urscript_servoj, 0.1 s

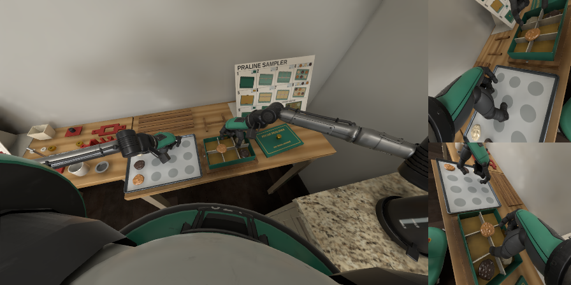R joints 65 39 -90 97 82 -40 -9, 425 -8 109, -12 8 -99, 45 90 1, 37, tips 15 11 125, 15 83 126, 6 44 74, -9 40 66, -21 39 59. L joints 3 73 -40 128 28 -43 43, 350 225 84, 0 0 -100, -94 34 0, 35, tips 15 -13 111, 15 -82 112, 6 -43 74, -10 -41 66, -21 -39 60. Torso joints 423. Base. Head 8 56. Camera 73 10 610, 56 8 -83, 14 -99 0
servoj([1.1349, 0.6866, -1.5678, 1.6876, 1.4356, -0.6990, -0.1512]) # right
rq_move(156) # right
set_thumb([0.015, 0.011, 0.125]) # right
set_index([0.015, 0.083, 0.126]) # right
set_middle([0.006, 0.044, 0.074]) # right
set_ring([-0.009, 0.040, 0.066]) # right
set_little([-0.021, 0.039, 0.059]) # right
servoj([0.0534, 1.2811, -0.6919, 2.2299, 0.4881, -0.7590, 0.7530]) # left
rq_move(162) # left
set_thumb([0.015, -0.013, 0.111]) # left
set_index([0.015, -0.082, 0.112]) # left
set_middle([0.006, -0.043, 0.074]) # left
set_ring([-0.010, -0.041, 0.066]) # left
set_little([-0.021, -0.039, 0.060]) # left
set_torso([0.423])
set_base([0.000, 0.000, 0.0000])
set_head([0.1386, 0.9711])

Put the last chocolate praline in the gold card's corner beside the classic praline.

servoj([1.1338, 0.6866, -1.5675, 1.6866, 1.4358, -0.6976, -0.1529]) # right
set_index([0.015, 0.082, 0.126]) # right
set_middle([0.007, 0.044, 0.074]) # right
set_ring([-0.010, 0.040, 0.066]) # right
set_little([-0.022, 0.039, 0.059]) # right
servoj([-0.0609, 1.4895, -0.6529, 2.2319, 0.4524, -0.5831, 0.9000]) # left
rq_move(163) # left
set_thumb([0.016, -0.013, 0.111]) # left
set_ring([-0.010, -0.041, 0.065]) # left
set_base([0.000, 0.000, 0.0002])
